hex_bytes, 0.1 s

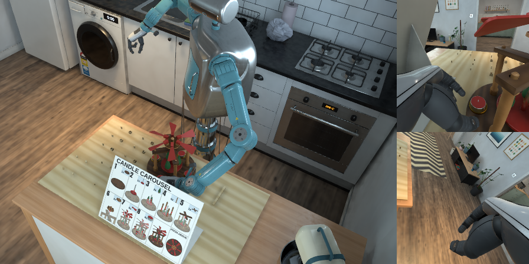R -266 1063 1678, 0 100 1, -98 1 -22, 10, tips 15 29 125, 15 65 125, 7 44 74. L -49 1277 962, -8 76 64, 99 3 10, 30, tips 14 -15 124, 15 -77 125, 6 -44 74. Base. Camera 2264, 5 70 71, 100 -8 0

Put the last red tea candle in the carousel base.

800800800800800800E5480080080080080080080080080080B8377CC8057CD808B1B800800800800800800800800800800800800
